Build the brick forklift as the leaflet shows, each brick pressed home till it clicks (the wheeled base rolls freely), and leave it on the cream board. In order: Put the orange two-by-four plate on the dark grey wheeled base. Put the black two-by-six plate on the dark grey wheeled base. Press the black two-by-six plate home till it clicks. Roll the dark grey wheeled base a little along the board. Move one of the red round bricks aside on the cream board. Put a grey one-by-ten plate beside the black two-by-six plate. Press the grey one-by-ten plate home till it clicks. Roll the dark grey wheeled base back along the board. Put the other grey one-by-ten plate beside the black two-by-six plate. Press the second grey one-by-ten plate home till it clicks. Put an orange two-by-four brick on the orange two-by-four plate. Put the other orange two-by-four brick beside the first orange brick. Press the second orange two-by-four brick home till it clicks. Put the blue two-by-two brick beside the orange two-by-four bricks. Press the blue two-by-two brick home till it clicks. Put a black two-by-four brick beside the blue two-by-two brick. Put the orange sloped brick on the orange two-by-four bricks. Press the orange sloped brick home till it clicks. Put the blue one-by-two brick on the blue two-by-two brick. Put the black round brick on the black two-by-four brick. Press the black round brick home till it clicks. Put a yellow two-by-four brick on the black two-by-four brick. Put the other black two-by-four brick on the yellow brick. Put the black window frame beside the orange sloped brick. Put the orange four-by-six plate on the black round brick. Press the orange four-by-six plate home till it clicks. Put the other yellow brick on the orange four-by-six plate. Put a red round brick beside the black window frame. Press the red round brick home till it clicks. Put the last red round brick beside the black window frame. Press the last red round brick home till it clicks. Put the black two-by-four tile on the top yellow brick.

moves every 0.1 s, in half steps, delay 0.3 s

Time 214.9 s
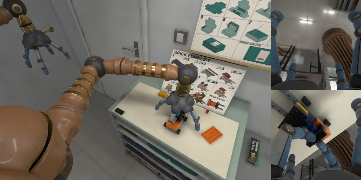C546 R541664350496600494440492420009t500487661i615500677m500516662r384500677e444596381 L363606421500600500596500528196t500610679i610500679m500390679r390500679e298555341

R499510498
R499504498
R499502498
R497500497t500509494m500485489
Rt500503498m500494497
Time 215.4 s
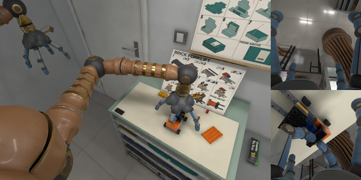C546 R541664350496600493440492420009t500487661i615500677m500516662r384500677e445596381 L364606421500600500596500528196t500610679i610500679m500390679r390500679e298555341

Rt500499500m500501500
Rt500498500
Rt500498500m500503500
Rt500497500m500504500
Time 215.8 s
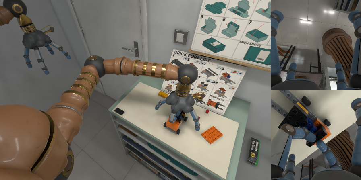C546 R541663350496600493440492420009t500487662i615500677m500515663r384500677e444596382 L364605421500600500596500528196t500610679i610500679m500390679r390500679e298555341

Rt500496500i502500499m500504500r498500499
Ri514500493r486500493
Rt500497501i521500489r479500488
Ri517500490r480500488
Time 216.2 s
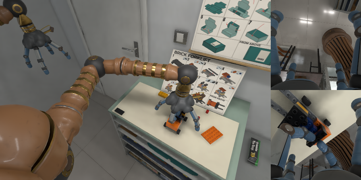C546 R541664350495600493440492420015t500484662i615500677m500518662r384500677e444596382 L364605421500600500596500528196t500610679i610500679m500390679r390500679e298555341

Ri516500489r485500489
Ri511500491r490500492
Rr493500494
Ri504500496
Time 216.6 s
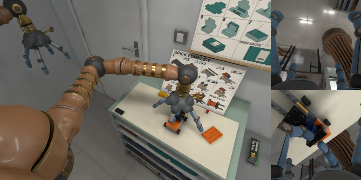C546 R541664350495600493440492420020t500480662i635500666m500520662r363500665e444596382 L364605421500600500596500528196t500610679i610500679m500390679r390500679e298555341

R499490498
R503480497500498500500r499500499
R519472491500496500500
R542470485502492499500t500496500m500503500
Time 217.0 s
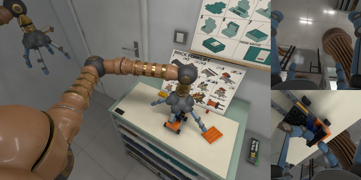C546 R541664350495600493440492420020t500480662i645500658m500520662r355500658e444595382 L364606421500600500596500528196t500610679i610500679m500390679r390500679e298555341

R569476477502486499500t500495500m500504500
R590482470503482497500e589496488
R605490468505478497500e601500482
R612494466507476498500e607496475
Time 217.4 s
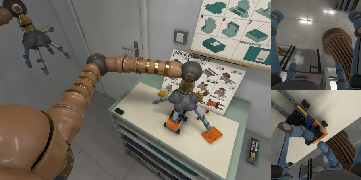C546 R547658348496600494444493417024t500478662i645500657m500521662r354500658e454592381 L363606421500600500596500528196t500610679i610500679m500390679r390500679e298555341

R613496464507476496500e607494469
R608498465506478495500
R594508471506480495500
R573520478506484495500
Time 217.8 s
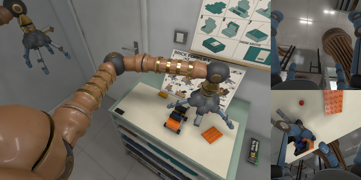C546 R575656340498600497461497408029t500475662i646500657m500524663r354500658e478591375 L364606421500600500596500528196t500610679i610500679m500390679r390500679e298555341

R542538485503492497500
R517554492
R502562499501498496500
R498560499
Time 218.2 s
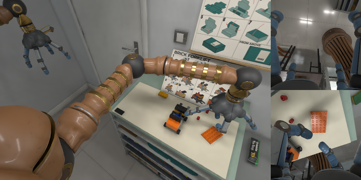C546 R591660335499600500472499404029t500475662i646500657m500524663r354500658e494592368 L364605421500600500596500528196t500610679i610500679m500390679r390500679e298555341

R496546499
R499528498
R499512498
hold
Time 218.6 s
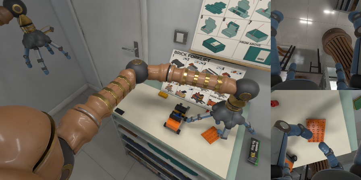C546 R592674335500600500473500404029t500475662i646500657m500524663r354500658e493598368 L363606421500600500596500528196t500610679i610500679m500390679r390500679e298555341

hold
hold
hold
R501508498
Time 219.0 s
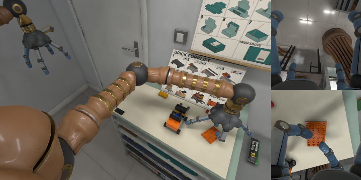C546 R592676335500600500473500404029t500475662i646500657m500524663r354500658e493599368 L364605421500600500596500528196t500610679i610500679m500390679r390500679e298555341

R501518498
R501526498
R501526498
R499522498
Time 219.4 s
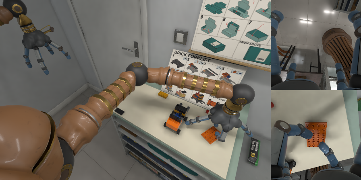C546 R592678335500600500473500404029t500475662i646500657m500524663r354500658e493600367 L364606421500600500596500528196t500610679i610500679m500390679r390500679e298555341

R499516498
R499510498
R499504498
R499500498
